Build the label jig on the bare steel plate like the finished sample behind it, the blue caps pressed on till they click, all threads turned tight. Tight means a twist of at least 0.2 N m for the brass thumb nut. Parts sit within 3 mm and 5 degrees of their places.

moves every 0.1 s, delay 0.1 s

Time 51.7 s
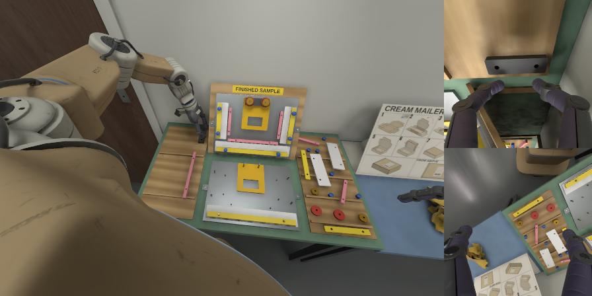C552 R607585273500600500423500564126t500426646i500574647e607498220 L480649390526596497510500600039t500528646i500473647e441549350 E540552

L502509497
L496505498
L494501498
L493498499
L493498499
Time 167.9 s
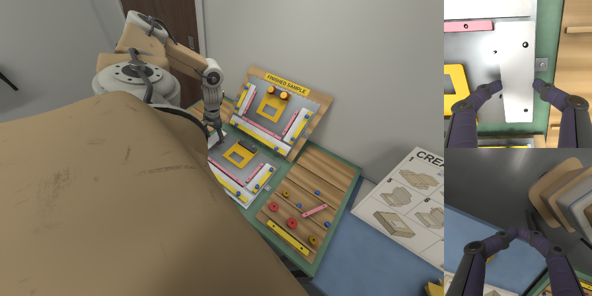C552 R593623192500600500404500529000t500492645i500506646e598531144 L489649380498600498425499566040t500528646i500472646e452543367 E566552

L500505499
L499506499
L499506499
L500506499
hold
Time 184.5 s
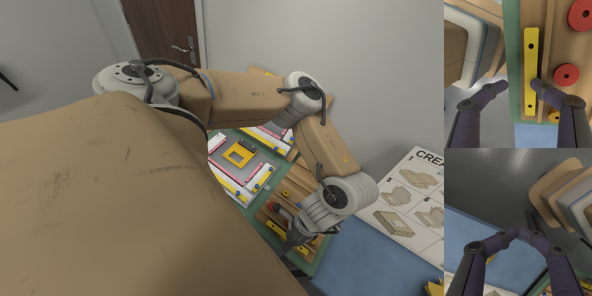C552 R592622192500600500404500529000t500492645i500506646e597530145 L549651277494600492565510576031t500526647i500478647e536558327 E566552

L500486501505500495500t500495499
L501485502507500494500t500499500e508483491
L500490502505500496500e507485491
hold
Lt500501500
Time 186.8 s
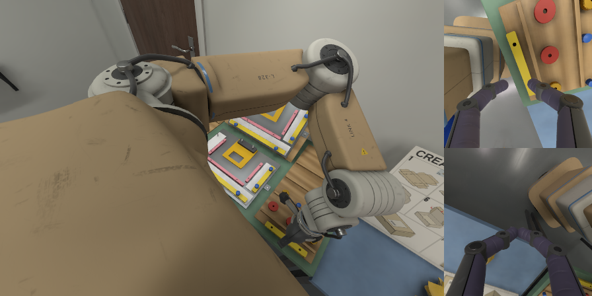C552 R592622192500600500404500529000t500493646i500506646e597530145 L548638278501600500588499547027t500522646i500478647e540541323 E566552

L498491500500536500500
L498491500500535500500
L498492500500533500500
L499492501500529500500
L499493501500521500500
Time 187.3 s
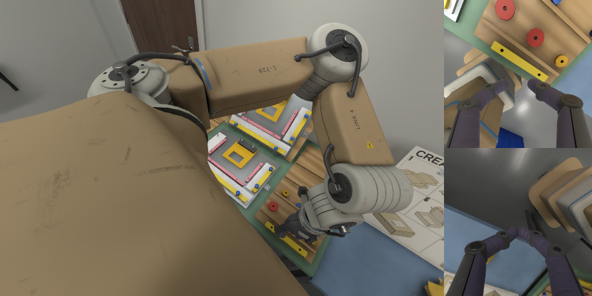C552 R592622192500600500404500529000t500493645i500506646e597530145 L548634278501600500599499486027t500522646i500478647e540536323 E566552

L499494501500514500500
hold
L498498500500502500500
hold
hold
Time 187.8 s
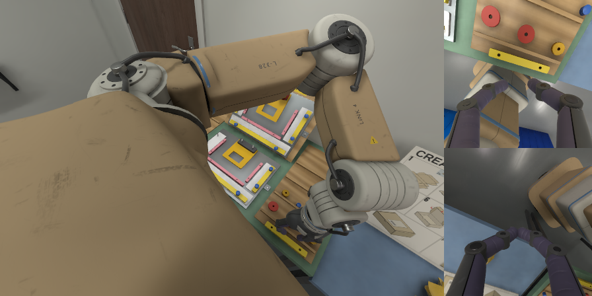C552 R592622192500600500404500529000t500493645i500506646e597530145 L548632278500600500594500465027t500522646i500478647e540534323 E566552

L499499501t500501500i500499500
Lt500510503i500490503
Lt500525504i500472504
Ri500497499 Lt500541502i500458502
Rt500502499 Lt500541497i500459497
Li500471495
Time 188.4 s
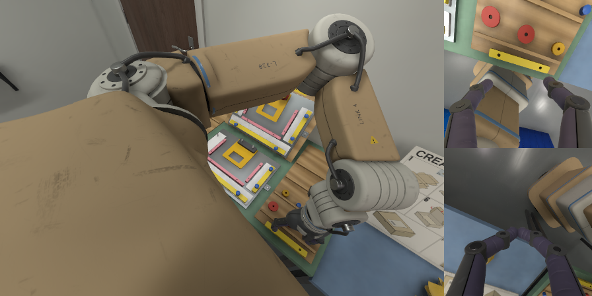C552 R592622192500600500404500529000t500493645i500506646e597530145 L548632278500600500594500465090t500554651i500447651e540534323 E566552

Lt500514496
Li500494498
hold
hold
L501504504t500492500i500508500
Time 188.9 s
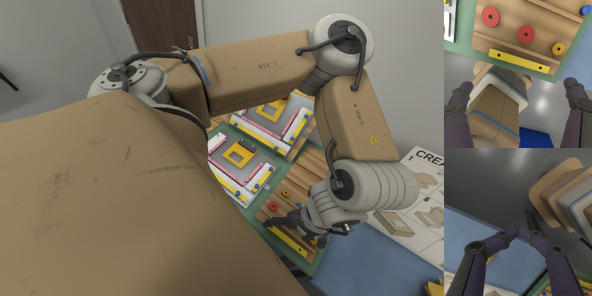C552 R592622192500600500404500529000t500492645i500506646e597530145 L548632278500600500594500465126t500575646i500426647e540534323 E566552

L505510509500501500500t500487500i500512500
L510519516500503500500t500488500i500512500
L515525522500505500500t500491500i500511500
L517529525500506500500t500494500i500511500
Rt500503499i500497498 L517528524500505499500t500495500i500511500
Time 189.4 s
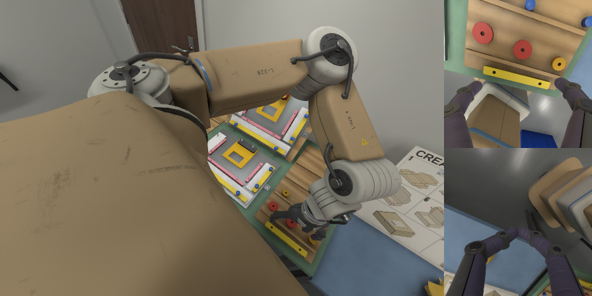C552 R592622192500600500404500529000t500492645i500506646e597530145 L554643287499600500591501459099t500559646i500443647e539540327 E566552

L512522518500504499500t500495500i500511500
L507515512t500493500i500511497
Ri500497499 L503507506500501499500t500492500i500511493
Lt500492499i500512487
Lt500492498i500512486
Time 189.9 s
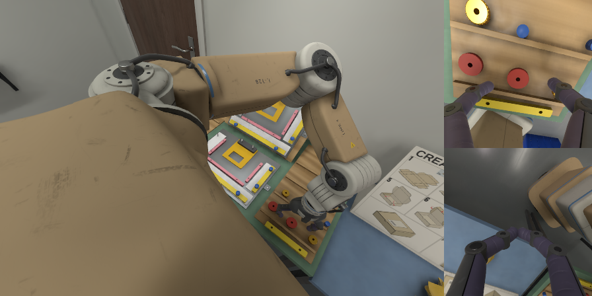C552 R592622192500600500404500529000t500493645i500506646e597530145 L558650292500600500590500455070t500549646i500462640e538545328 E566552

Rt500502499 Lt500492495i500504493
Lt500492492i500504495
Lt500491489
Lt500490491i500501499
Lt500491499i500510497
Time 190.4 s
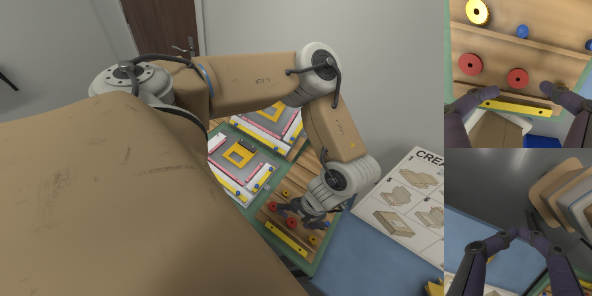C552 R592622192500600500404500529000t500493645i500506646e597530145 L558650292500600500590500456050t500536636i500469631e538545328 E566552

Lt500502501i500501500
Lt500501496i500499500
Lt500500494
L499500500
hold
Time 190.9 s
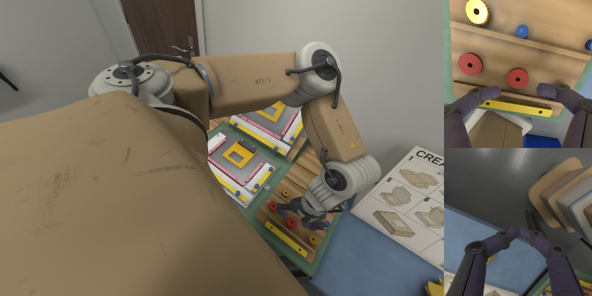C552 R592622192500600500404500529000t500493645i500506646e597530145 L558650292500600500590500456045t500532631i500470630e538545328 E566552

hold
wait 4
L499502501
L498507501
L498511500
L499513500
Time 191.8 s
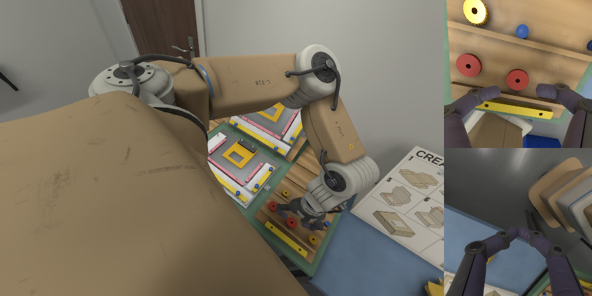C552 R592622192500600500404500529000t500493645i500506646e597530145 L558652292500600500590500456045t500531630i500470630e538547328 E566552

L499512500
L499511500
L498507500
hold
Ri500496499
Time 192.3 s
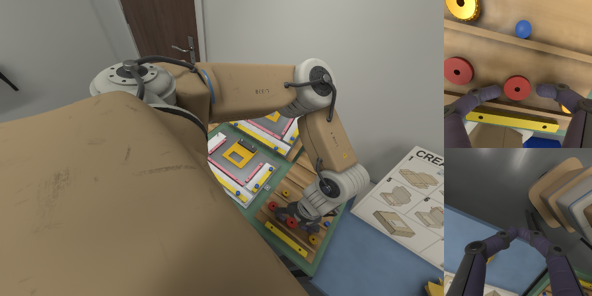C552 R592622192500600500404500529000t500493645i500506646e597530145 L558658292500600500590500456045t500531630i500470630e538551326 E566552

hold
Rt500503499 Lt500495500i500502500
Lt500493500i500505500
L499500501t500493500
Li500505500
Li500504500
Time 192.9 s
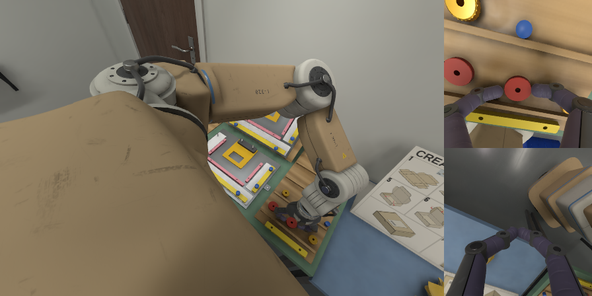C552 R592622192500600500404500529000t500493646i500506646e597530145 L558658292500600500590500456035t500524630i500473630e538551326 E566552

Lt500499500i500504500
Lt500503500i500504500
Lt500499499i500505498
Rt500502499 Lt500492496i500514494
Lt500485493i500521489
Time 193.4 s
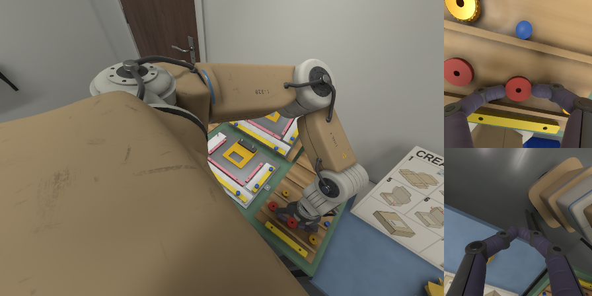C552 R592622192500600500404500529000t500493646i500506646e597530145 L558658292500600500590500456030t500525629i500478629e538551327 E566552

Ri500497498 Li500520489
L498499500t500484493i500522489
hold
L498494500t500484492
L498487501i500523488
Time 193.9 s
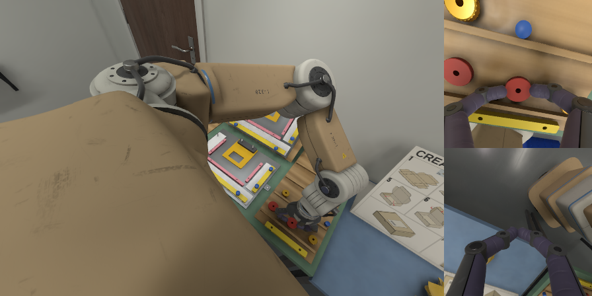C552 R592622192500600500404500529000t500493646i500506646e597530145 L558658292500600500590500456028t500523630i500478629e538551327 E566552

L498477505
L496469511
L490470525
L485476540
L481485552
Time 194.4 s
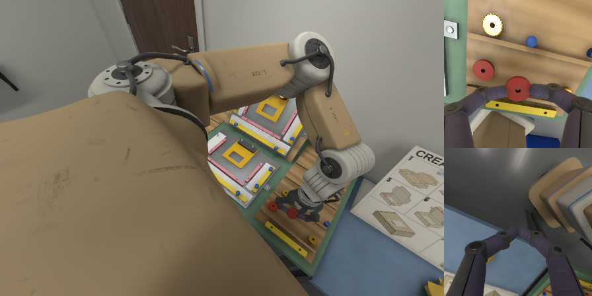C552 R592622192500600500404500529000t500493646i500506646e597530145 L556646299501600500590499456027t500522630i500478630e535543333 E566552

L480494557e467495542
L478499560e461501542
L479499559e455507540
L479499559e457503533
L478499561e454504529
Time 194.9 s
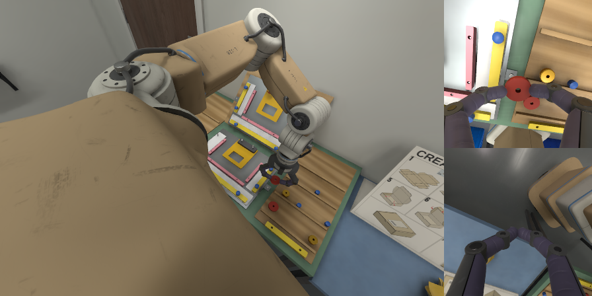C552 R592622192500600500404500529000t500493646i500506646e597531145 L546644328500600500590499456027t500522630i500478630e517540355 E566552

L479499559e457503523
L479499559
L480499555
L482498549e475504509
L486499538
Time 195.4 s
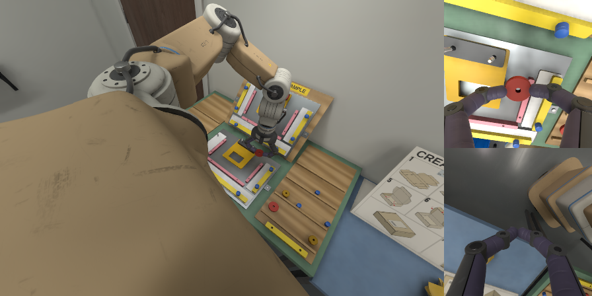C552 R592622192500600500404500529000t500493646i500506646e598530144 L536644358500600499590499456027t500522630i500478630e495540367 E566552

L490499526
L495498514
hold
hold
hold
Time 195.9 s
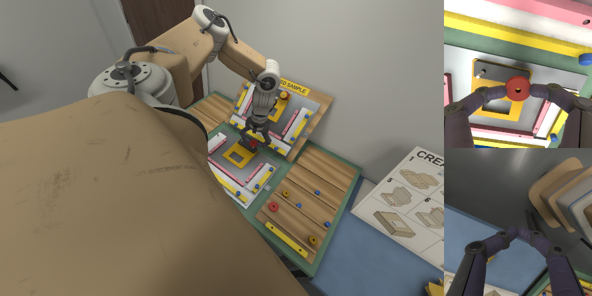C552 R592622192500600500404500529000t500493646i500506646e598530144 L532644368500600500590500456027t500522630i500478630e489541368 E566552

hold
hold
L500498498
L501498498
hold
hold
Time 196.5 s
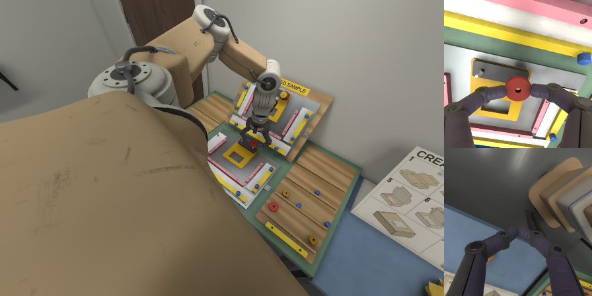C552 R592622192500600500404500529000t500493646i500506646e598530144 L533644368500600500590500456027t500522630i500478630e489541368 E566552

hold
L498501499
L498503499
L499503499
L499503499
L499503499
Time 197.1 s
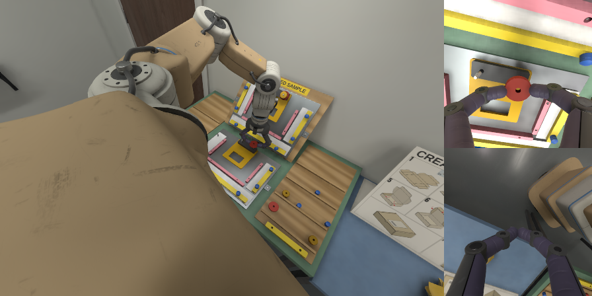C552 R592622192500600500404500529000t500493646i500506646e598530144 L533645368500600500590500456027t500522630i500478630e489542368 E566552

L499504499
L499506499
L499508499
L499510499
L500509499
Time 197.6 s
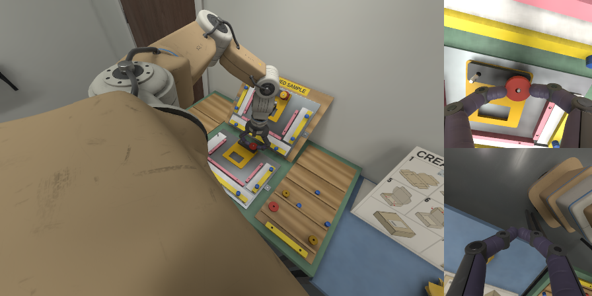C552 R592622192500600500404500529000t500493646i500506646e598530144 L533649368500600500590500456027t500522630i500478630e491544368 E566552

L500505499
hold
hold
hold
L499498500t500492496i500513495
Rt500503499 L499497500t500500499i500501500
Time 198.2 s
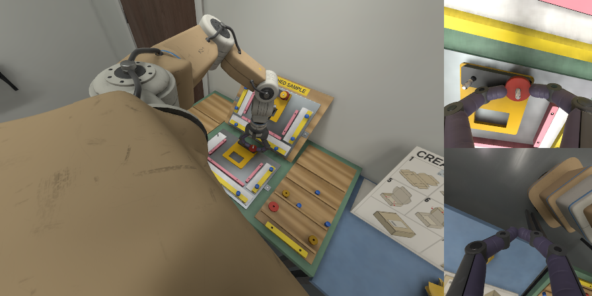C552 R592622192500600500404500529000t500493646i500506646e598530144 L533652368500600500590500456027t500522630i500478630e491545367 E566552

Lt500502500i500498500
Lt500504500i500496500
Ri500496499 L499498499t500508500i500492500
Rt500502499 L499497499t500508501i500492500
L499490499t500505500i500495500
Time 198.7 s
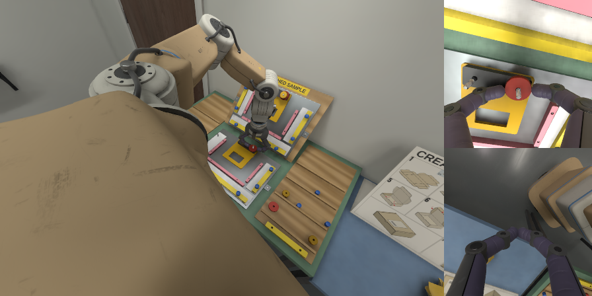C552 R592622192500600500404500529000t500493646i500506646e598530144 L533651368500600500590500456039t500529630i500473630e491545367 E566552

L500483496t500501500
L503480482500499500500
L507481465500497500500
L509488449500495500500
L512494438500493501500
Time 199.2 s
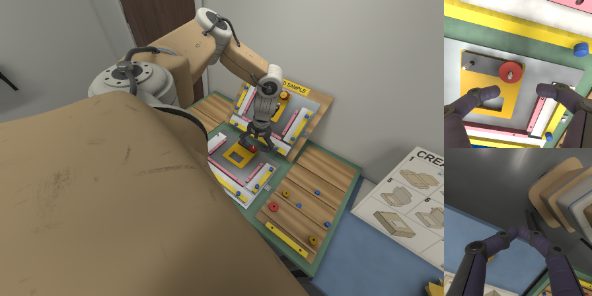C552 R592622192500600500404500529000t500493646i500506646e598530144 L535644359501600500591499458045t500531630i500469630e492542367 E566552

L512498433500491501500
L513499432500491500500e543506481
L512499434499491500500e545505476
L512500435499491500500
L511505441499492500500
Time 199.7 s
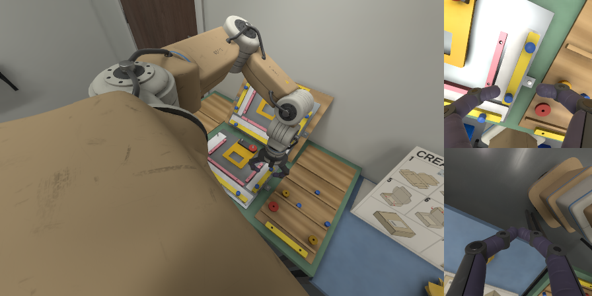C552 R592622192500600500404500529000t500493646i500506646e598530145 L541643329500600501596500470045t500531630i500469630e509545360 E566552

L509511448500494500500
L506514464500496500500
L503514479500497500500
L500508491
L499503497
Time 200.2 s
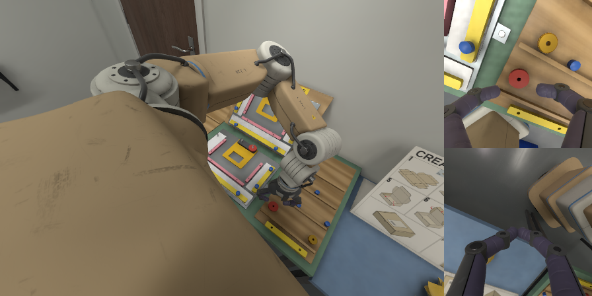C552 R592623192500600500404500529000t500493646i500506646e597530145 L545650306499600501598501480045t500531630i500469630e525553346 E566552

hold
L499499501
Ri500497499
hold
L499498501
L499499502
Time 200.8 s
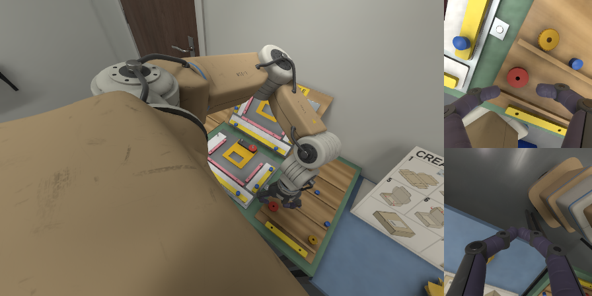C552 R592623192500600500404500529000t500493646i500506646e597530145 L545650306500600500598500480045t500531630i500469630e525553346 E566552

hold
L498499501
hold
hold
L499504500
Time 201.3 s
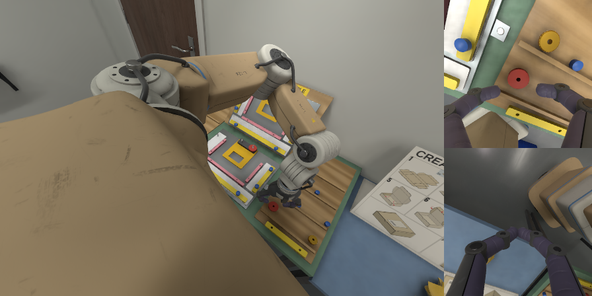C552 R592623192500600500404500529000t500493646i500506646e597530145 L545650306500600500598500480045t500531630i500469630e524553346 E566552

L499510500
L499513500
L499513500499500499500
L499512500
L498510500
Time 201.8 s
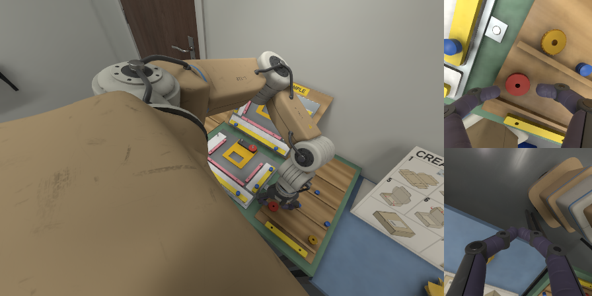C552 R592623192500600500404500529000t500493646i500506646e597530145 L545656306500600500598500480045t500531630i500469630e524556346 E566552

L499505500
hold
hold
Lt500493500i500505500
L499500500
Lt500494500
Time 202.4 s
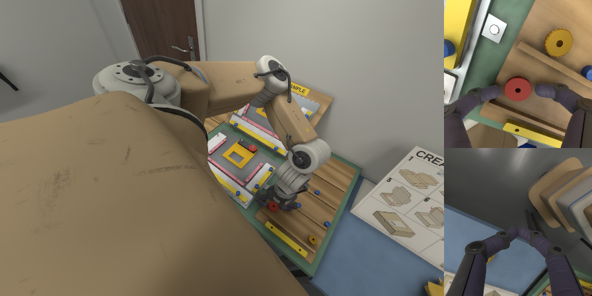C552 R592623192500600500404500529000t500493646i500506646e597530145 L545658306501600500598499480040t500528630i500471630e523558345 E566552

Lt500497500i500505501
Lt500498500
Lt500498500i500505501
L499500500500500500500t500503500i500505500
Lt500500499i500504499
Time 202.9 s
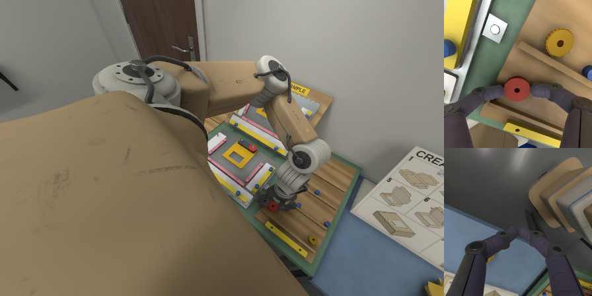C552 R592623192500600500404500529000t500493646i500506646e598530145 L545658306500600500598500480032t500524630i500475631e524558345 E566552

Lt500493496i500513494
Lt500485493i500520489
L499499500t500485493i500522488
L499497500t500484492i500523488
L499491500t500484492
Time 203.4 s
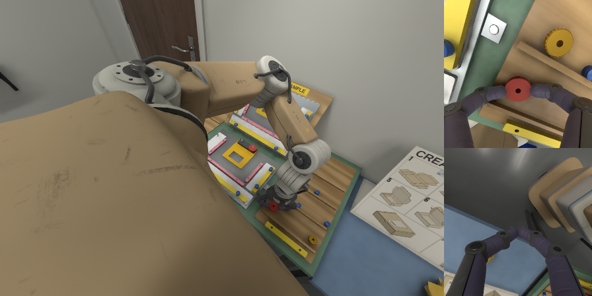C552 R592623192500600500404500529000t500493646i500506646e597530145 L545658306500600500598500480029t500523629i500478629e523558345 E566552

L498484501
L497474504
L496468511
L492466523
L487470535
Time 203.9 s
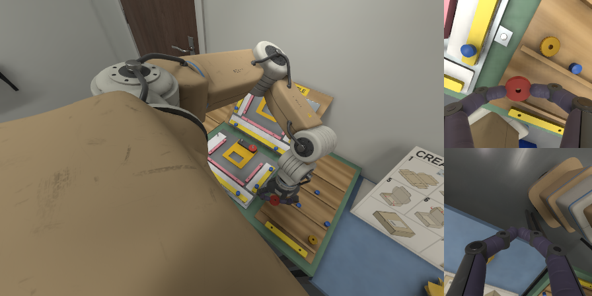C552 R592623192500600500404500529000t500493646i500506646e597530145 L544646311501600500598499480029t500523630i500478630e520550351 E566552

L483482547
L481492555e457486530
L479498560e453490527
L479499560e455492521
L479500559
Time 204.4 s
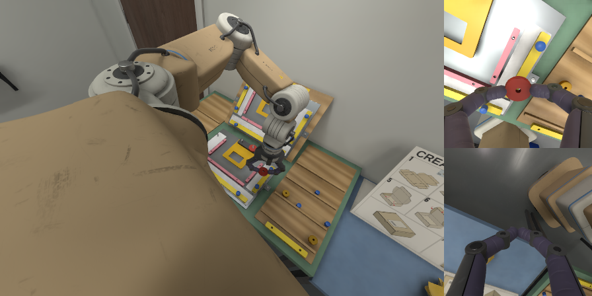C552 R592622192500600500404500529000t500493646i500506646e598530144 L535641338500600499598499480029t500523630i500478630e498543366 E566552

L479499558
L480499559
L480499559
L481501553
L484502544
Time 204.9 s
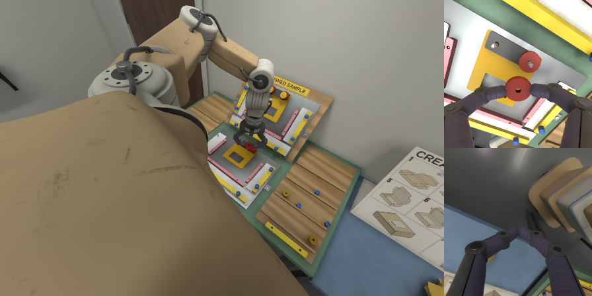C552 R592623192500600500404500529000t500493646i500506646e598531144 L526642365500600499598499480029t500523630i500478630e482542370 E566552

L488505532
L493507520
L497504508
hold
L499498499501500500500
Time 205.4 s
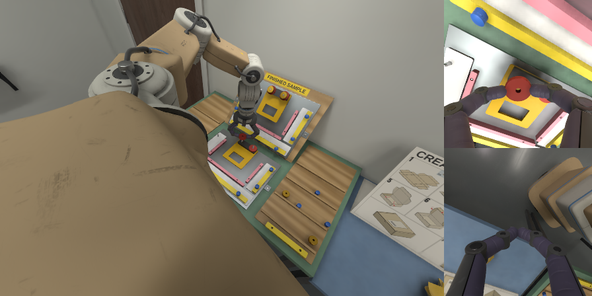C552 R592623192500600500404500529000t500493646i500506646e598531144 L522645378500600499598500480029t500523630i500478630e478543370 E566552

hold
hold
hold
L500499497
L500499496
L500498497
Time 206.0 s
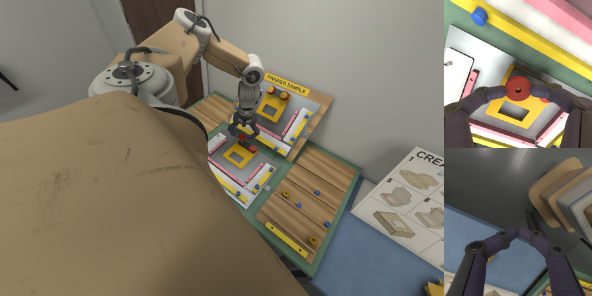C552 R592623192500600500404500529000t500493646i500506646e598531144 L522645378500600500598500480029t500523630i500478630e478543370 E566552

hold
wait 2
L499500499
Ri500496498 L499502500
L499503500
L499503499
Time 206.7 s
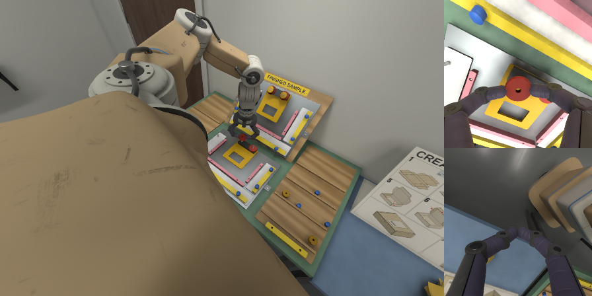C552 R592623192500600500404500529000t500493646i500506646e598531145 L522646378500600500598500480029t500523630i500478630e478543370 E566552

L499503498
L499504499
Ri500497499 L499506499
L500508499
L500509499
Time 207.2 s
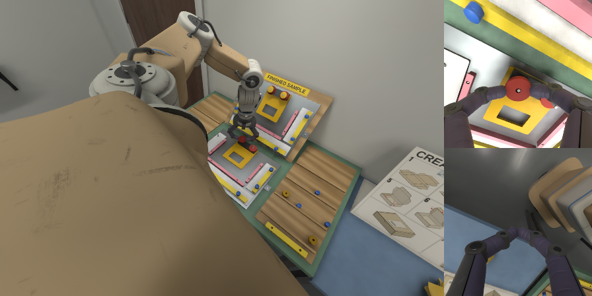C552 R592623192500600500404500529000t500493646i500506646e598531144 L522649378500600500598500480029t500523630i500478630e479544370 E566552

L499509499
L499505499
hold
hold
Lt500487493i500518492
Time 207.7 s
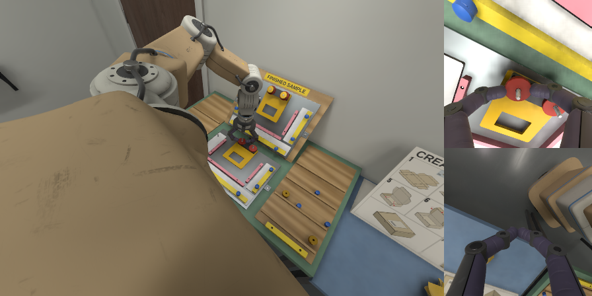C552 R592623192500600500404500529000t500493646i500506646e598531144 L522652378500600500598500480029t500523630i500478630e481546369 E566552

Lt500495498i500507498
L499497499t500501500i500499500
Lt500504500i500497500
Lt500506500i500495500
L500497499t500506500i500494500
